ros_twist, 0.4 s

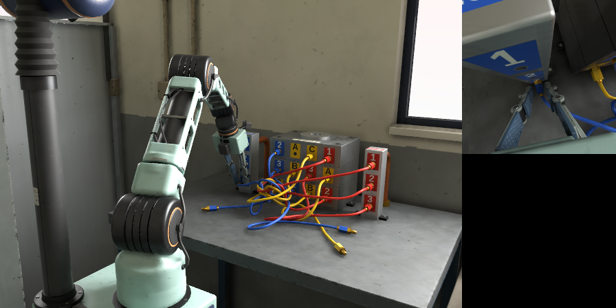R 679 221 58, 38 0 -93, 2 -100 1, 30. Base. Camera -516 -555 474, 81 55 -23, 56 -83 0

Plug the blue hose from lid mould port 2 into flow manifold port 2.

twist: {linear: {x: -0.028, y: 0.001, z: 0.082}, angular: {x: 0.01, y: -0.01, z: 0.54}}
gripper: {position: 0.034}
cmd_vel: {linear: {x: 0.000, y: 0.000}, angular: {z: 0.000}}
